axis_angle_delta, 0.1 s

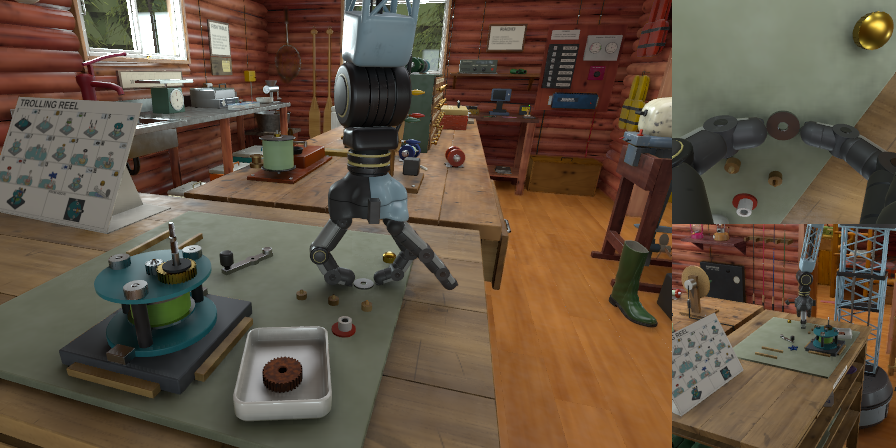R 633 -173 917, 0 0 -100, -95 -31 0, 29, tips 0 -27 158, 30 125 157, 0 25 160, -30 124 157. Camera 551 377 1223, 21 -91 -35, -97 -23 1

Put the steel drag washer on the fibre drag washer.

position: 0.0 0.0 -0.2; rotation: 0.06 -0.98 -0.19 0.1; gripper: 2.9; thumb: 0.0 0.1 0.0; index: 0.0 0.0 0.0; middle: 0.0 0.0 0.0; ring: 0.0 0.0 0.0
